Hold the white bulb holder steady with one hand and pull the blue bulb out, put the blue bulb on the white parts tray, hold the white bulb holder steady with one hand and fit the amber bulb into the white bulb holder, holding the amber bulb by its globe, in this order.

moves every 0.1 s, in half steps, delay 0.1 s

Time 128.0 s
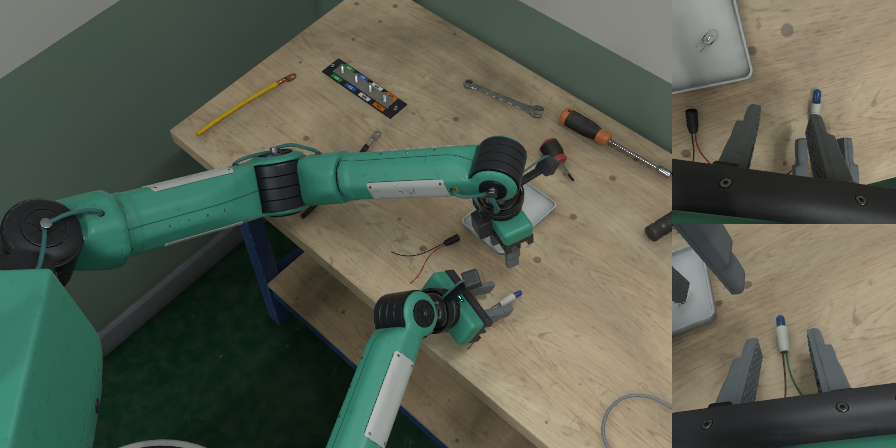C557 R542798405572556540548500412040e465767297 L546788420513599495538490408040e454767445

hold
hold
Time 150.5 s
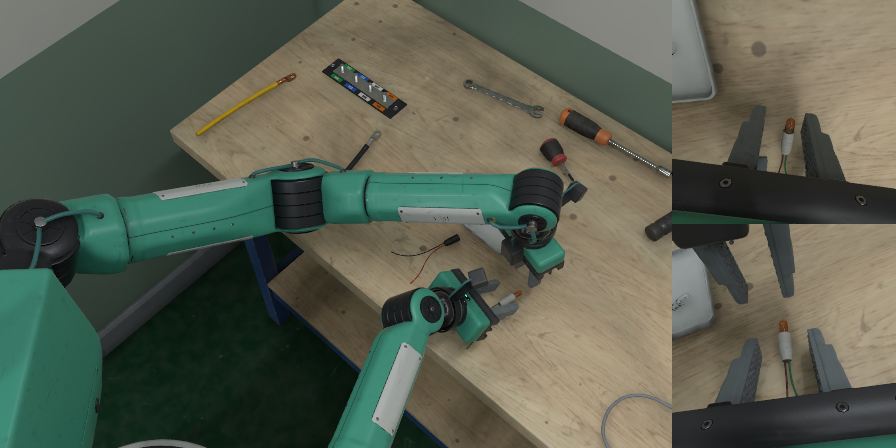C557 R544800407572556541550500413041e468757300 L555796415509600501545497411032e463762434

R475452430 L503476525513510465500
R476456428500500500507 L503476525513510465505
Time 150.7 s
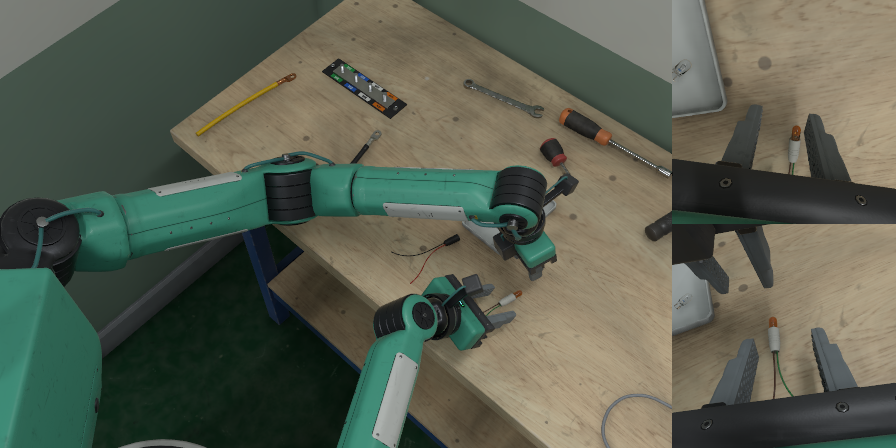C557 R541795400572556541550500413047e471754291 L556794418521598506541496409038e459765439

R479460435 L503474525513508467500
R480464441500500500506 L501474524513508467506
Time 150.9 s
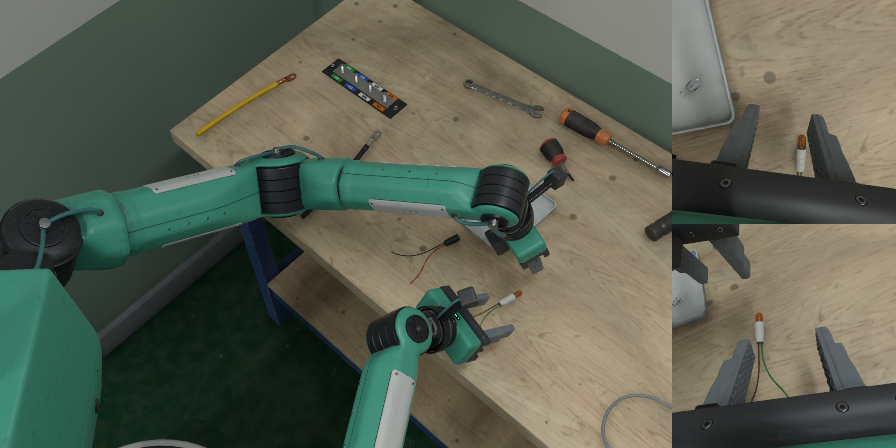C557 R539791393572556541550500413054e473753282 L556791421533594509538496407043e454766445

R483470449 L503474523513510465500
R486474458 L501474522513510465506
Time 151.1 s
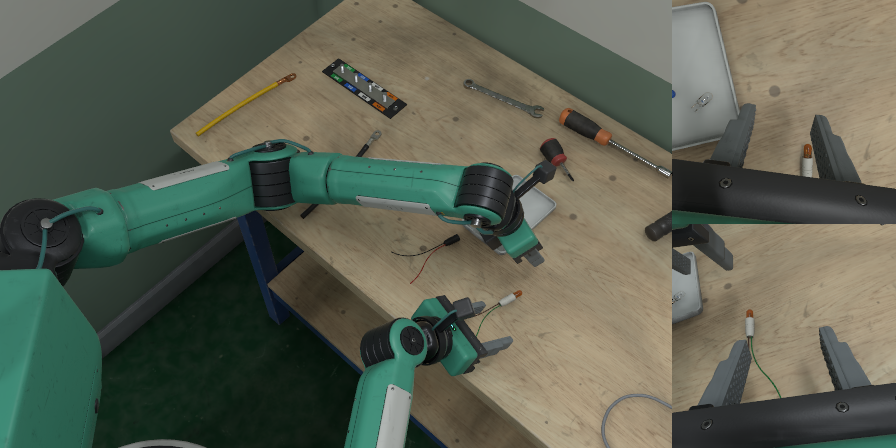C557 R537787387572556541550500413060e474751275 L556789423544589512535496406049e450768449

R491484475 L501472524513510465500
L501470524513510465505
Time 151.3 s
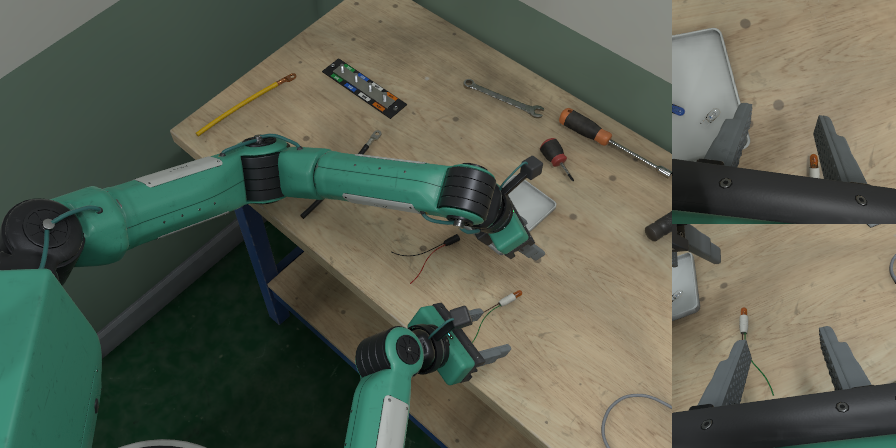C557 R536786384572556541550500413060e475750270 L557787425553584514532496405055e446769454

R498498498 L501472524513510465500
R498498498 L499474520512508469500
